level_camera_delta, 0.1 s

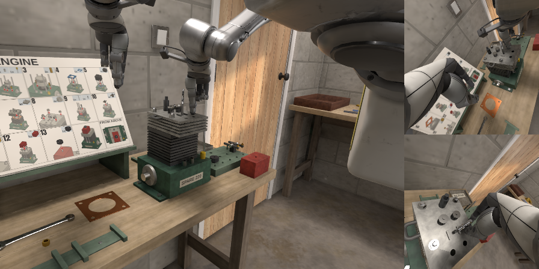R -17 166 812, 0 100 0, 12 0 99, 3, tips 16 36 135, 17 64 136, 6 47 80, -11 43 71. L -185 70 610, 0 100 0, 20 0 -98, 11, tips 15 -31 134, 17 -70 136, 6 -47 80, -11 -43 71. Base. Camera 422, 2 29 96, 100 -6 0

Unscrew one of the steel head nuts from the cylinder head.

R499501500500486500497t501510498i501494498m500500499r500500499 L499501500500500500500t500500501i500500500m500500500r500500500 B500500500
